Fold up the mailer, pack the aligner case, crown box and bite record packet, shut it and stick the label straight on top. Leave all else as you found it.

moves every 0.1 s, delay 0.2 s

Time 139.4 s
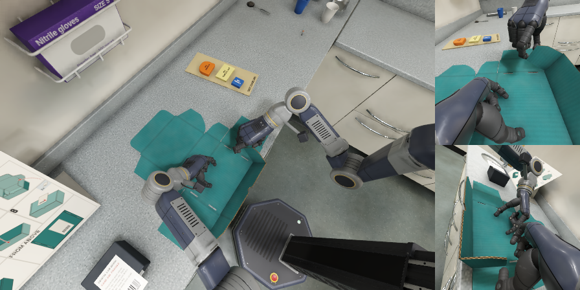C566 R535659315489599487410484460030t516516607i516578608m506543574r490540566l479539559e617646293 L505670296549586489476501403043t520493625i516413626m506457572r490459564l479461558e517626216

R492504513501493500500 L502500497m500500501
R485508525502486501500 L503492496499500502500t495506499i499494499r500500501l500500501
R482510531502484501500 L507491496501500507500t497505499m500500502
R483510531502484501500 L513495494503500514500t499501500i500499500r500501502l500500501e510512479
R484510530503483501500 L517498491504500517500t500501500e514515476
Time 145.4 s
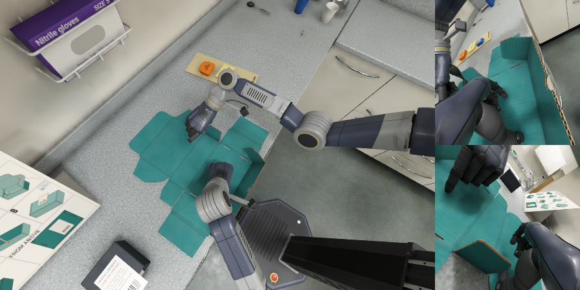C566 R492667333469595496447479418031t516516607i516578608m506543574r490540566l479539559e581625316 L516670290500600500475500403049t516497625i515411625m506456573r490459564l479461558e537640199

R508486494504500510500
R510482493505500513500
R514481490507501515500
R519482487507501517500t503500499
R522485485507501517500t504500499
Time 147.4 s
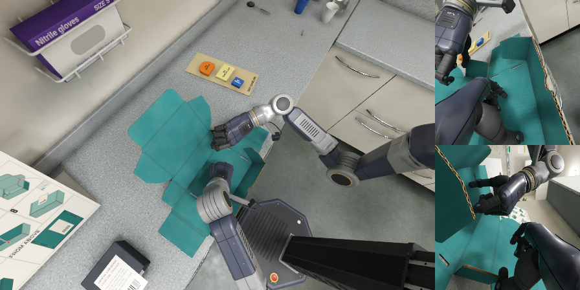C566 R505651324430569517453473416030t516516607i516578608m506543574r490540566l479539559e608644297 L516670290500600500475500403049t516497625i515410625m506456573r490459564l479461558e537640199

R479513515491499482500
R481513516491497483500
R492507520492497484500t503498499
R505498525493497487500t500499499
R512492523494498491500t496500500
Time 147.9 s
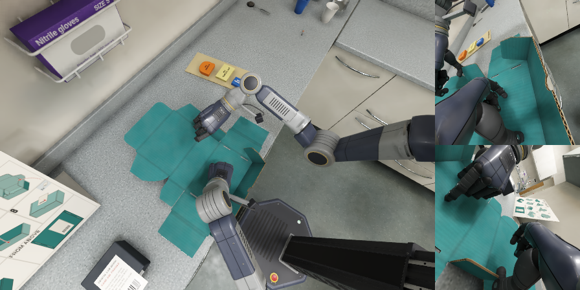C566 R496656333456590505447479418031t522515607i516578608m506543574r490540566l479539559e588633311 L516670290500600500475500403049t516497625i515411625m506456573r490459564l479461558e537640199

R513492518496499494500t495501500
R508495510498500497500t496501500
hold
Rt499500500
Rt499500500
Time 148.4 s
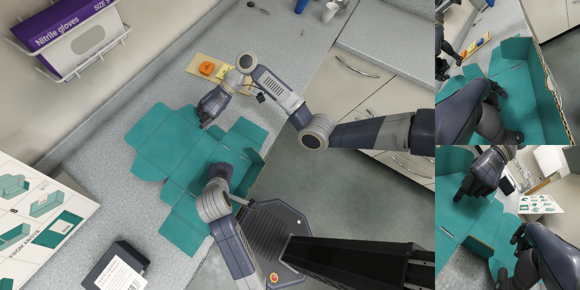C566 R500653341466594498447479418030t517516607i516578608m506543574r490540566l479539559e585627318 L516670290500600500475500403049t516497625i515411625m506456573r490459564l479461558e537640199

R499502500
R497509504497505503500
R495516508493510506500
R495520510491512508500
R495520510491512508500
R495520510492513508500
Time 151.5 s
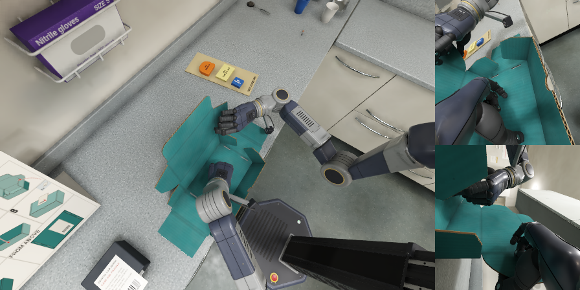C566 R509643330406533510476456414031t516516607i516578608m506543574r490540566l479539559e612645293 L516670290500600500475500403049t516497625i515411625m506456573r490459564l479461558e537640199

R516505488517495506500
R516506489516495505500
R512504491512496503500
R508502495507498502500
R504502497503499501500
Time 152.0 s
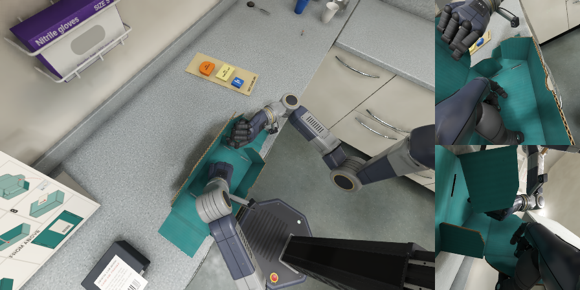C566 R517644324402519509488482402031t515515607i516578608m506543574r490540566l479539559e618646290 L516670290500600500475500403049t516497625i515411625m506456573r490459564l479461558e537640199

R501501500499500499500
R493498505493502496500
R486496511486504493500t501501499
R482496513483505492500
R480496514482505492500
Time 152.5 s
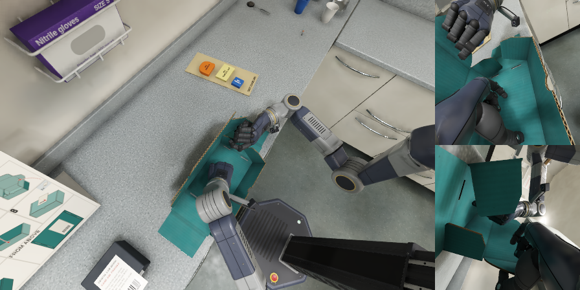C566 R517644325403521509487480403031t515515607i516578608m506543574r490540566l479539559e616646291 L516670290500600500475500403049t516497625i515411625m506456573r490459564l479461558e537640199

R481498514482504492500
R482501514483504491500
R483503513483504490500t501499500
R483504513483503490500
R483508514485501489500
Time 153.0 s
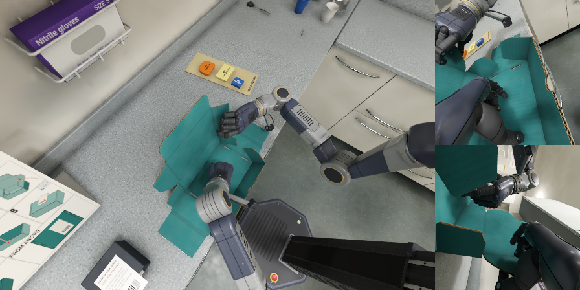C566 R507644332408539506475455414030t516516607i516578608m506543574r490540566l479539559e605643297 L516670290500600500475500403049t516497625i515411625m506456573r490459564l479461558e537640199

R484512515486499488500
R484515515488498486500
R487518516489496485500
R500519517491492486500t499499500
R512518518493490488500t499500500
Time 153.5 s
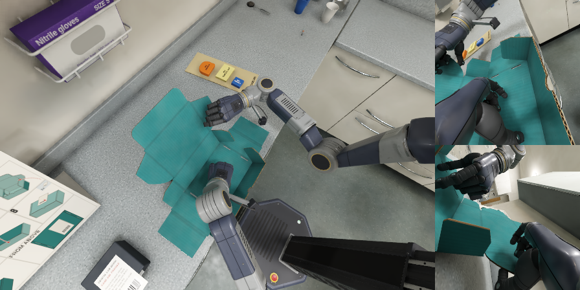C566 R498651339420560493463442427030t517516607i516578608m506543574r490540566l479539559e593636308 L516670290500600500475500403049t516497625i515411625m506456573r490459564l479461558e537640199

R515513515495491491500
R511508510497494494500
R506504504499497497500
hold
R500500500
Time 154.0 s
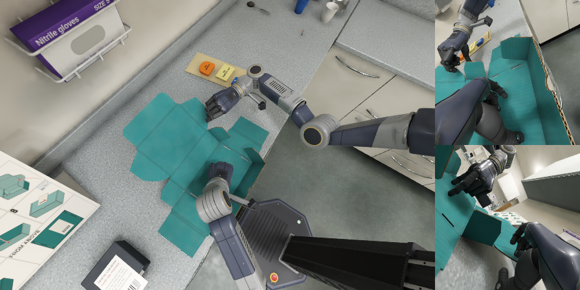C566 R503659347434571475463441428031t516515607i516578608m506543574r490540566l479539559e588628321 L516670290500600500475500403049t516498625i515411625m506456573r490459564l479461558e537641199

hold
hold
R515503499502499493500
R531506499503498486500
R537507499504498484500
R537507499504498484500
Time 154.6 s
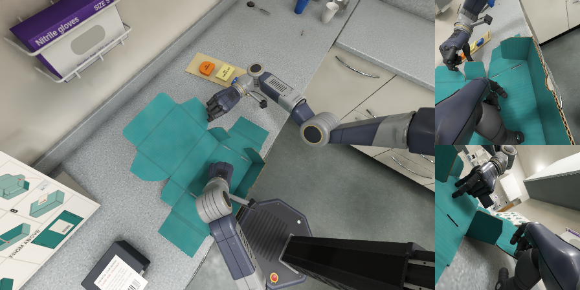C566 R510661347442578477459447426031t516516607i516578608m506543574r490540566l479539559e591631320 L516670290500600500475500403049t516497625i515411625m506456573r490459564l479461558e537640199

R537507499504498484500
R536507500504498484500
R536508500504498483500
R535508499504497483500
R535507499504497484500
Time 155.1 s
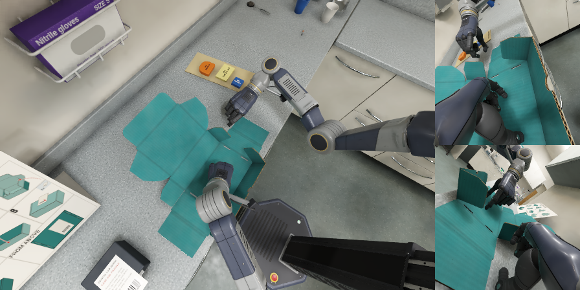C566 R529665348466592482449466421031t516516607i516578608m506543574r490540566l479539559e599635318 L516670290500600500475500403049t516497625i515411625m506456573r490459564l479461558e537640199

R532506499504498485500
R525506499503499488500
R517506499502499492500
R508512499
R502518498
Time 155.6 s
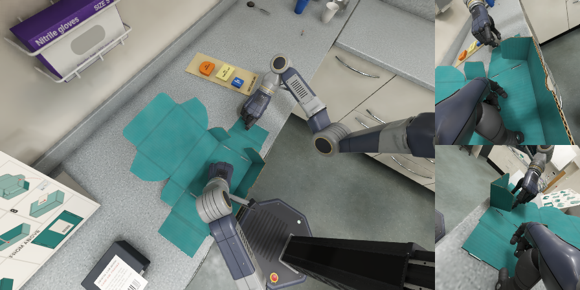C566 R547669348491599489445486417031t516516607i516578608m506543574r490540566l479539559e603637317 L516670290500600500475500403049t516497625i515411625m506456573r490459564l479461558e537640199

R499514498
R498504498
R495502493
R491502488
R492502489
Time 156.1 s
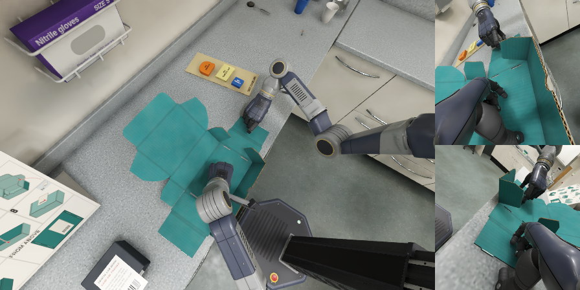C566 R548674347493599490445488417031t516516607i516578608m506543574r490540566l479539559e604638315 L516670290500600500475500403049t516498625i515411625m506456573r490459564l479461558e537640199

R495502493
R497503495
R498503495
R498501495
R498499495t500502499
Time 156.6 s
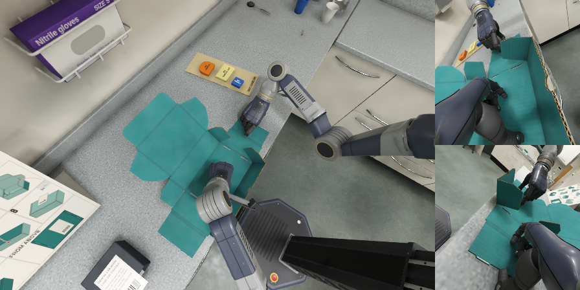C566 R546673345493599491445488417032t516514607i516578608m506543574r490540566l479539559e604639314 L516670290500600500475500403049t516498625i515411625m506456573r490459564l479461558e537640199

R498498496t500503499
R498497496t500504499
R498495496
R498493496499500500500t500505498
R497491495498500501500
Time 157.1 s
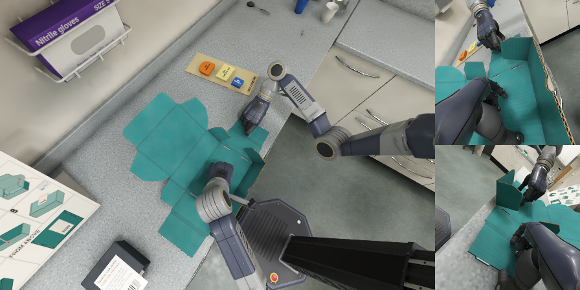C566 R546672345493599490445488417033t516513608i516578608m506543574r490540566l479539559e604639314 L516670290500600500475500403049t516498625i515411625m506456573r490459564l479461558e538641199

R496489494498499502500
R495486492497499502500t500505497
R494483490496499502500t500506497
R492479487495499503500
R489475484494500504500t500506497e499499502
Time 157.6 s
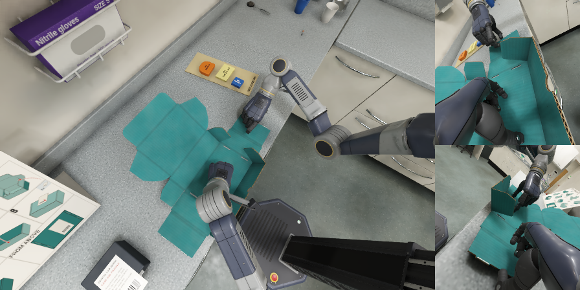C566 R545666344491599486446483418032t516514608i516578608m506543574r490540566l479539559e602638315 L516670291500600501475501403050t516499625i515412625m506456573r490459564l479461558e538641199

R488472482496500503500e503499504
R487470480497500502500e503499506
R483469476t500500499e502498506
R478469470t500498500e502497508
R474474464e501497507
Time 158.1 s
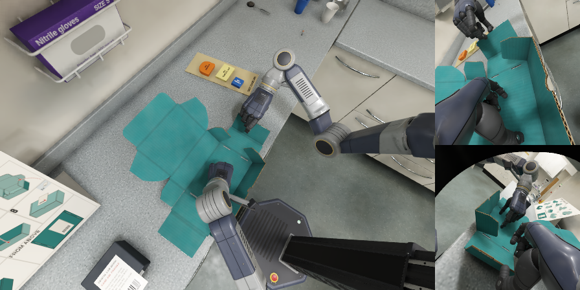C566 R539650334487597480447476419026t516520605i516578608m506543574r490540566l479539559e603637317 L516670290500600500475500403049t516498625i515411625m506456573r490459564l479461558e537640199

R472482460t499497501e496499501
R471489457t499497500
R471495458t500497500
R475500465t500498500
R481503473t500498500
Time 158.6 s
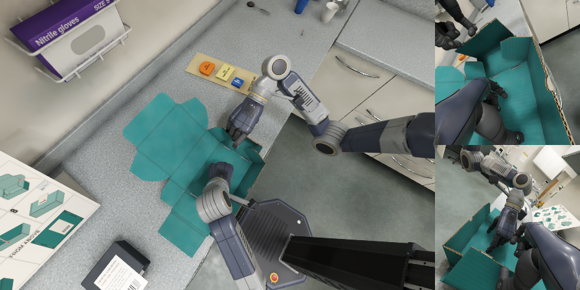C566 R523641310487597480447476419030t515517607i516578608m506543574r490540566l479539559e600636317 L516670290500600500475500403049t516498625i515411625m506456573r490459564l479461558e537641199

R490502485t500498500
R499501498
R513499519
R526499536
R531502544
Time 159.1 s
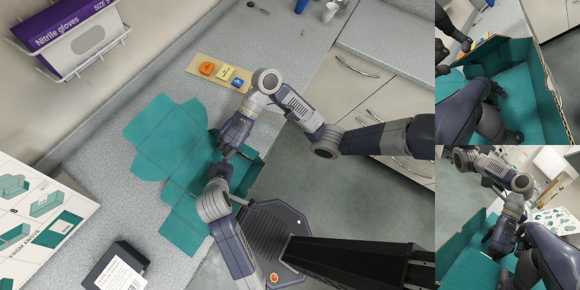C566 R522642308487597480447476419031t515515607i516578608m506543574r490540566l479539559e599637315 L516670290500600500475500403049t516497625i515410625m506456573r490459564l479461558e537641199

R531507544t501500500
R530514543e515498514
R528517539e520497517
R518512524e516497514
R506505509e508497508
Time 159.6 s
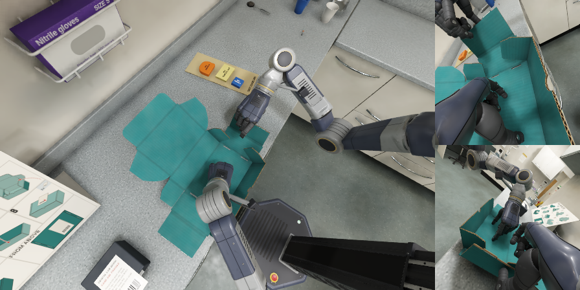C566 R538647333486597479447475419031t516515607i516578608m506543574r490540566l479539559e607636322 L516670290500600500475500403049t516498625i515411625m506456573r490459564l479461558e537640199

R500501501
hold
hold
hold
R500482505501507497500t499498502i499502503e504494512 L501498498l500500501
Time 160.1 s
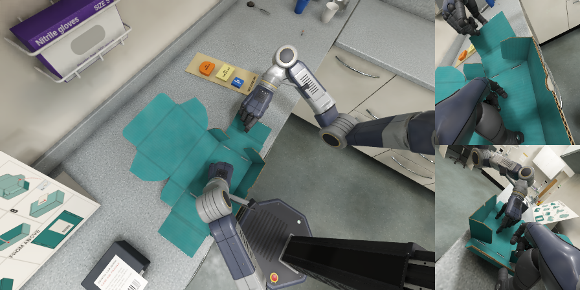C566 R539648334486597479447475419031t516515607i516578608m506543574r490540566l479539559e609636324 L516670290500600500475500403049t516498625i515411625m506456573r490459564l479461558e537640199

R497469507502514494500t499497504i499504506e508490520 L500488496r500500501
R488486493502517494500t499496506i499504506e506498505 L493485485501499500500t499501500i500498500m500500501
R479513473502517494500i500503505e502510484 L486490470502498500500i500501500r500500502l500500501
R474525462502517494500t500497505i500503505 L485495462503497499500t500494500i500508500r500500501
R473527461502517494500t500498504i500503505 L485497461503497499500t500498499i500503498
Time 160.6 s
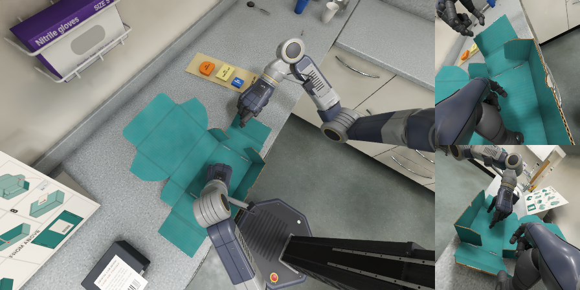C566 R534644331491598485427483433038t515511613i515583614m506543574r490540566l479539559e612636326 L513665284500600501477501403051t515499625i515408625m506456574r490459565l479461559e540641196

R473528463502517494500t500496507i500503506 L487498461502498500500t500497498i500502497
R474530465502517494500t500497504i500502504 L490500461502498500500t500494499i500504499
R479532467502516495500t500495506i500503505 L491501462502498500500t501479499i502520497m500500498r500500498l501500498
R486533469502515495500t500497504 L491501462502498499500t500500498i500503492m500500501r500501500l501500500
R491526476502512496500t501498504i500502503 L494501465502497499500t500503493m500500501r500500501
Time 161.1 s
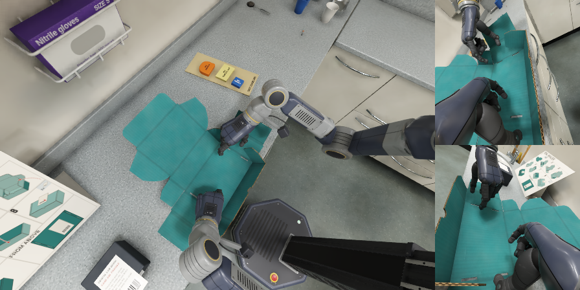C566 R521659311499599490409495459045t515506620i515588622m506543574r490540566l479539559e611641313 L507664263500600507482507402036t515489624i515419623m506456574r490459566l478461559e555645193

R495519485501508498500t502498502i501502502 L498501471502497500500i499492493r500500501l500500501
R498518493501504499500t502497501i501503501 L504502481502498500500t500501493i500499494
R501518498t499497500i500502500 L509503488502498500500t500496491i500503493
R501512500 L512503491502498500500t500495491i500503494
R503511501500500500500 L512503495501498499500t500494495i500502500
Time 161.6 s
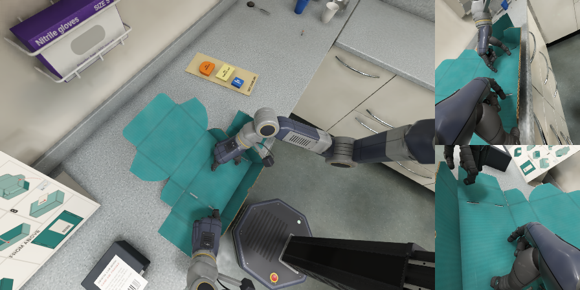C566 R517669304502600492404500471052t517501624i515592626m506543574r490540566l479539559e613643308 L507665249500599512487512402036t516489614i516420611m506456574r490460566l479461559e567646197

Rt498500500 L513501508t500491499i501509498m500500498r500500498l500500498
Rt497500500 L512498521500499500500t500499498i500500499m501500500r500500501l501500500
L500490529501500500500m500500501r500500501l500500501
L486483532502502499500m500500501r500500501
Ri500501500 L487485537503505497500e444495474
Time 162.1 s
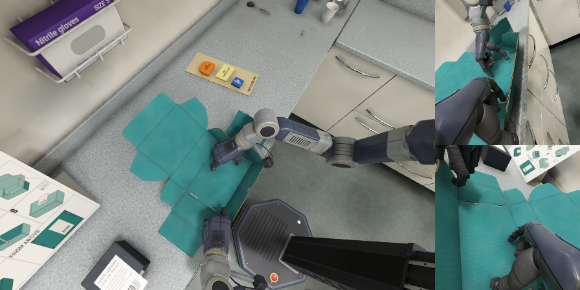C566 R518670304502600492404500472052t516501624i515593625m506543574r490540566l479539559e613643308 L511663257500599514488514402030t516484607i516423608m506457574r490460566l479461560e570646199

Rt496499500 L498491543506507496500e454493484
L513501542507507496500
L526509537507507496500
Rt496501500 L530514526506507496500t501500500
Rt495501500 L527516514505505497500
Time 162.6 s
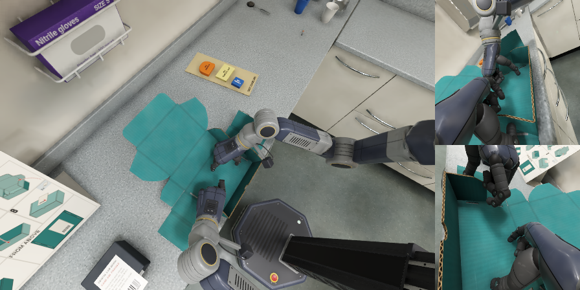C566 R517669304502600492404500472053t516500624i515592625m506543574r490540566l479539559e613643308 L513662276509597522478524405031t515485607i516422607m506456574r490460566l478461560e552645193

L516511506503502498500
Ri499502500 L503502500
Rt494500500 L484488491499499501500
L468478483498498502500
L463480474497496502500
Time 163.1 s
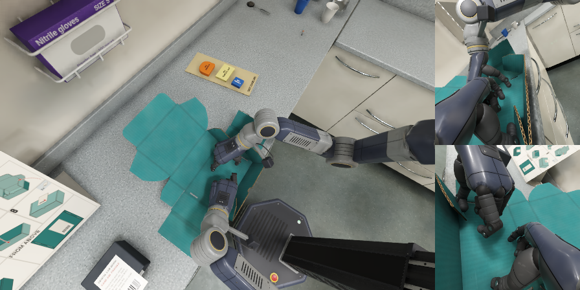C566 R518669304502600492404500472052t516501624i515593626m506543574r490540566l479539559e613643308 L518664279512596526475528407031t516485607i516422607m506456574r490460566l478461560e555645194

L464488471497495503500
Rt494500500 L461497485501497502500
L457505502506500500500e467488493
R502511502i500502500 L455509510510503499500
Rt494499500 L455510511512503500500
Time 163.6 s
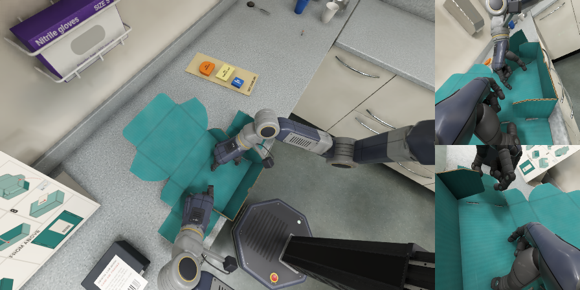C566 R518669303502600492404500472052t515501625i514593626m506543574r490540566l479539559e613643308 L497659269508596527479529407031t516485607i516422607m506456574r490460566l478461560e541641189

L455510511512503500500
Rt498505500i501497500 L456510511512503499500
Rt500515500i501485500m500500497r500500498l500500498 L459510513510503500500
Rt501529498i502472498r500500497 L464511514508502500500
Rt501535497i502467497m500500497l501500497 L473510513
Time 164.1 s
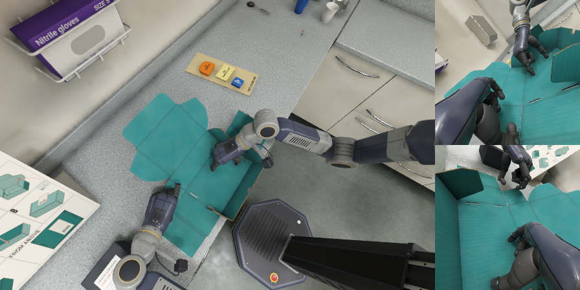C566 R517669304502600492404500472053t516500625i515592626m506544574r490540565l479539559e613643308 L472664275512588547473548417031t516485607i516422607m506456574r490460566l478461560e522631194

Rt500526499i502478499m500500497r500500497l501501497 L485508513
Rt499512500i500501501m500500497r500500497 L501504517
Rt498489500i498529502m500500502r500500502l500500503 L514498520
Rt497486499i498530500m500500502r500500505l500500503 L522485511499500501500
Rt497485499i498533499 L527474501498501501500e516514481
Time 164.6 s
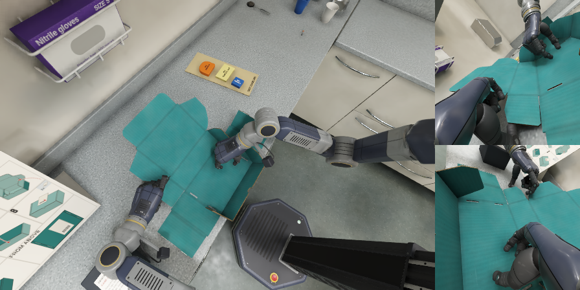C566 R518669304503600493404501472030t517511625i517567625m506543569r490540562l479540556e613643308 L467666284512586550472551419031t516485607i516422607m506456574r490460566l478461560e516626202

Rt497486498i498532497m500500503r500500502l500500502 L534475504495503501500t500499500e513510484
Rt497487498i499514497 L540483515492505502500
Ri500497501 L540497528491506503500t500499500
Rt498489498i500491502 L536510535491506503500
L525519531492505503500
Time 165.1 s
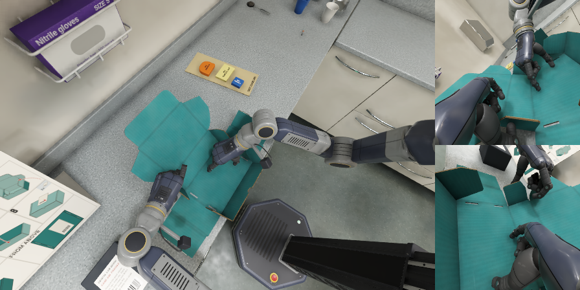C566 R517670303503600493404501472055t515503624i515601623m506543574r490540566l479540560e612643309 L484658290512591540466541416030t515484607i516422607m506456574r490460566l478461560e521631198

Rt498489499i500495501 L514522523494504503500
Ri500494501 L507515512
Rt500496500i501494501 L501503501
Rt500497500i500494501 L492485486502499499500
Rt500499500i500493501 L483472473503498499500t500501499e496497482
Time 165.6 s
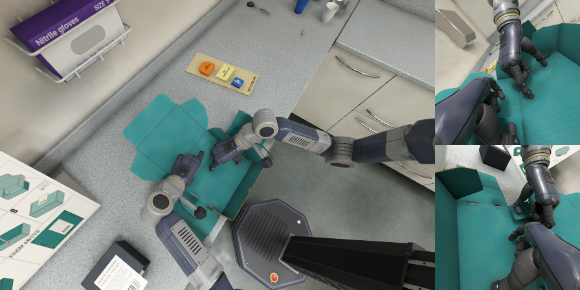C566 R517670304502600492404500472060t514495624i515596625m506543574r490540566l479540560e613643308 L491665300511595530459532415030t516484607i516422607m506456574r490460566l478461560e520630204

Rt501500500 L475474466505497498500e496497480
Rt501501500i501492501 L473483468506496497500t500501500e498498484
Rt501502500i501491501 L483492481504497498500
Rt502503500 L494497495
Rt501505501i500490502
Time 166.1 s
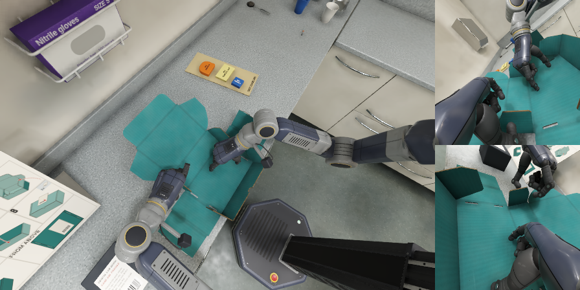C566 R517670304502600493404500472060t514495624i515596625m506543574r490540566l479540560e613643308 L480655285512591539465540416031t516485607i516422607m506456574r490460566l478461560e520630196

Ri500490501
Rt501506501i500490501
Ri500490501 L501500500
Rt502507501 L502500496499501500500
Rt502508501i501490501 L504500479497503501500
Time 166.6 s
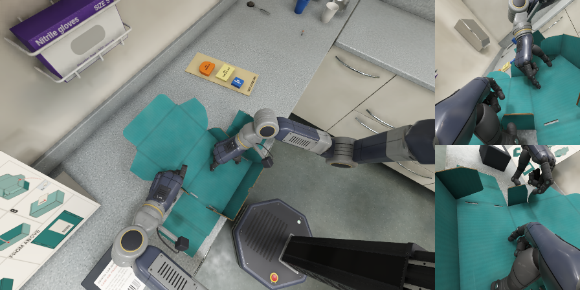C566 R517670304501600492404499472058t514496624i515594625m506543574r490540566l479540560e613643308 L480655285512591539465540416031t516485607i516422607m506456574r490460566l478461560e519629196

Rt502509501 L504502463494504503500
Rt502510501i500489501 L501508457492506504500
Rt502511501 L497515457490507504500
Rt502511501 L495519458489507503500
Rt502512502 L495519459490507503500
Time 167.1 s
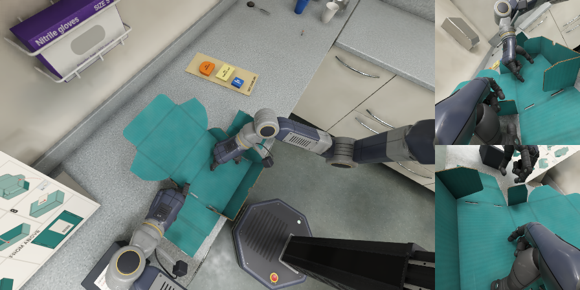C566 R517670304501600492404499472056t514497624i515593625m506543574r490540566l479540560e613643308 L481658266510596527456528415031t516485607i516422607m506456574r490460566l478461560e522630189

L495518460490507504500e498494485
Rt503513502 L495517463491506503500
Rt503514501 L496512471494504502500
L498510481
Rt503515501 L500515492
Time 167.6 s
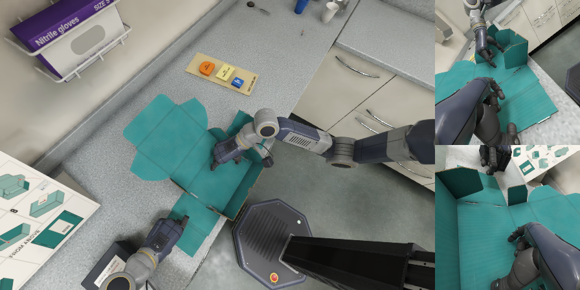C566 R517670304502600492404499471056t514497624i515593625m506543574r490540566l479540560e613643308 L479668244507599510445512417031t516485607i516422607m506456574r490460566l478461560e522628182

Rt503516501 L501519500
L502512502
Rt503516501 L502503503
Rt503517501 L506501508
L509501512
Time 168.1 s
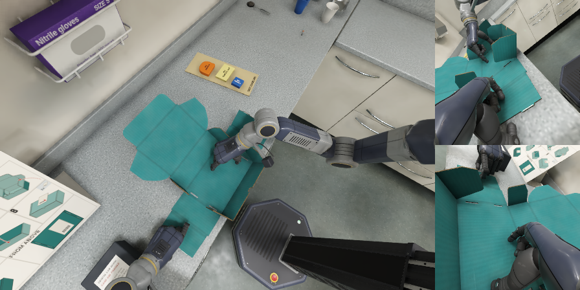C566 R517670304502600492404499471054t515499624i515592626m506543574r490540566l479540560e613643308 L479674243507599510445512417031t516485607i516422607m506456574r490460566l478461560e524629182

L507501510
Rt503517500i501491500 L504501506t500499500
L504501505
hold
Ri501492501 L504500504t499497499
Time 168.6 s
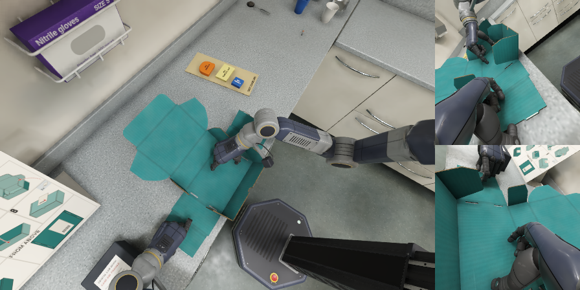C566 R517670304502600493404500472051t515501624i515591625m506543574r490540566l479540560e613643308 L481674246506599509445511417032t517486608i516422607m506456574r490460566l478461560e524630183

L504498504
Rt503515501i501493501 L504497504t499496499
Rt502514501 L503496504t499496498
Ri500494501 L503494504t499495498
Rt502513501i500495501 L504493505501501499500
Rt502512501 L504491505502501499500t499495497
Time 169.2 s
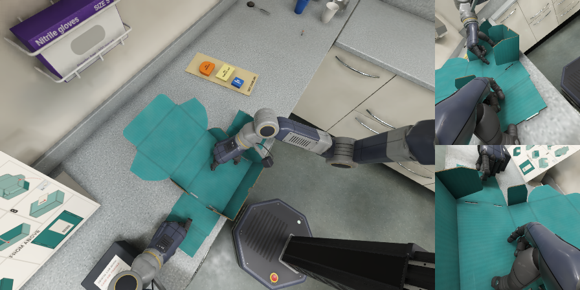C566 R517669304502600493404500472049t516503624i515591626m506543574r490540566l479540560e613643308 L481672246507599509445512417032t516486608i516422607m506456574r490460566l478461560e524630183

L505488506502501498500
Rt502511501i500496500 L506485508503500498500t499494497
L508482511504500498500t498495497
Rt502510501i501497500 L510478513505501496500t498495497
L512475516505501495500t498495497e496498501
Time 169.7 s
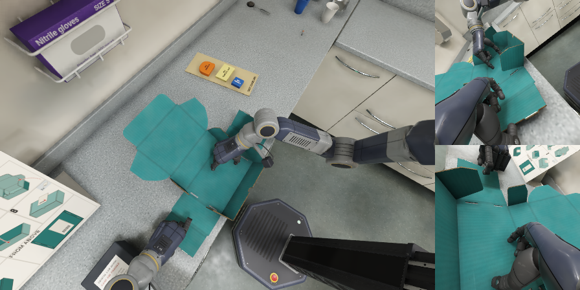C566 R517669304502600493404500472049t515503625i515590626m506543574r490540566l479540560e613643308 L482664247509598515446517418030t516484607i516422607m506456574r490460566l478461560e524630183

Ri501498501 L513472518504500497500e496498501
Rt501508500 L514469520
Ri500498500 L518468525501500499500t499500499
Rt501507500 L522469531t500502500
Rt501506501 L526475537t500503500
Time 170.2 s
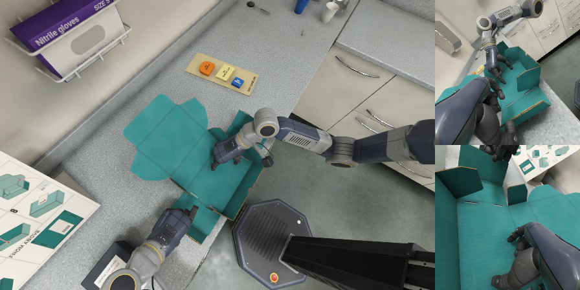C566 R518669304502600493404500472048t516504625i516591626m506543574r490540566l479540560e613643308 L489650257513597519446523419026t515480605i516422607m506456574r490460566l478461560e522629185

Ri500498500 L528483540t500503500
Rt501505500i500499500 L530490542t500503500e496500516
Ri499499500 L529495540t500503500e497500516
Rt500504500i499500500 L525500534e499501515
L520503526t501502500
